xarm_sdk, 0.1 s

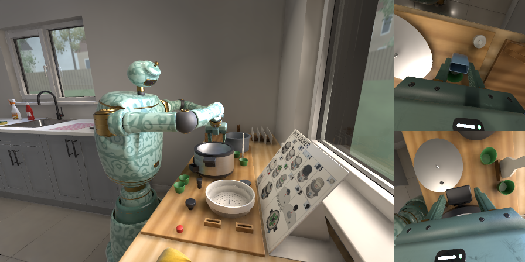R 479 161 142, 0 34 -94, 100 -1 0, 68. L 387 438 70, 1 -1 -100, 4 100 -1, 39. Base. Camera 615 -840 457, -24 94 -24, 97 24 -3
right.set_servo_cartesian([479.2, 160.6, 141.9, 179.9, -20.0, 89.6])
right.set_gripper_position(524)
left.set_servo_cartesian([387.1, 438.4, 69.7, -179.5, 0.3, 177.8])
left.set_gripper_position(303)
base.move(0.0, 0.0, 0.0)

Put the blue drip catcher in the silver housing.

right.set_servo_cartesian([482.1, 141.3, 173.4, 179.8, -19.3, 91.2])
left.set_servo_cartesian([373.8, 400.7, 108.2, -179.9, 0.5, 166.3])
left.set_gripper_position(202)
base.move(0.1, -0.1, 0.0)
